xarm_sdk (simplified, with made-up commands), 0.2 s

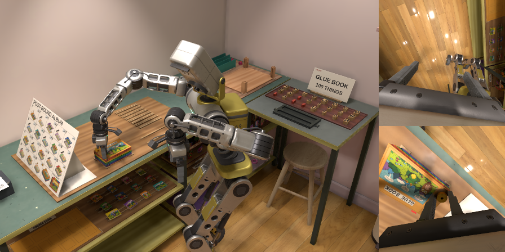R 524 -130 76, 0 0 -100, 13 99 0, 30. L 272 378 329, 0 0 -100, 0 -100 0, 110. Base. Camera 483 1423 1185, -20 -82 -54, -97 25 -1
right.set_servo_cartesian([523.8, -130.1, 76.1, 179.7, -0.1, 172.7])
right.set_gripper_position(231)
left.set_servo_cartesian([271.6, 378.3, 329.1, 180.0, -0.1, 0.1])
left.set_gripper_position(850)
base.move(0.0, 0.0, 0.0)

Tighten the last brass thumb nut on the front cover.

right.set_servo_cartesian([524.6, -129.5, 76.2, 179.8, -0.1, 199.8])
left.set_servo_cartesian([271.6, 378.5, 329.1, 180.0, -0.1, 0.1])
